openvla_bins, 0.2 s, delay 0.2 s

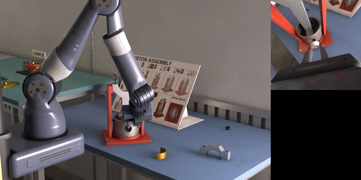R -7 132 1634, -12 51 85, 98 -5 17, 27. Base. Camera 624, 0 -97 -25

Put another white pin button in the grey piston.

121 138 139 126 126 128 2 128 128 128
